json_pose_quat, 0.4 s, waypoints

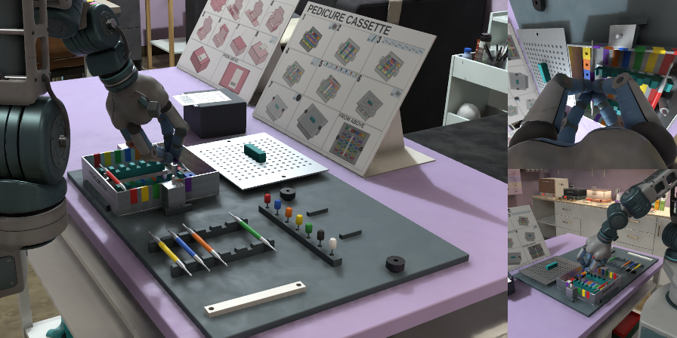R 450 60 83, 48 0 -88, -62 71 -34, 2, tips 0 -10 155, 11 0 154, 0 10 155, -10 0 155. Base. Camera -19 -1006 544, 48 79 -39, 86 -51 2
{"arm": {"position": [0.450, 0.060, 0.083], "rotation": [0.231, -0.370, 0.895, -0.094], "gripper": 0.002, "thumb": [0.000, -0.010, 0.155], "index": [0.011, 0.000, 0.154], "middle": [0.000, 0.010, 0.155], "ring": [-0.010, 0.000, 0.155]}, "base": [0.000, 0.000, 0.000]}

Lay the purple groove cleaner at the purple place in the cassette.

{"arm": {"position": [0.449, 0.082, 0.067], "rotation": [0.252, -0.370, 0.888, -0.103], "gripper": 0.000, "thumb": [0.000, 0.009, 0.143], "index": [-0.017, 0.000, 0.133], "middle": [0.000, -0.019, 0.133], "ring": [0.019, 0.000, 0.133]}}
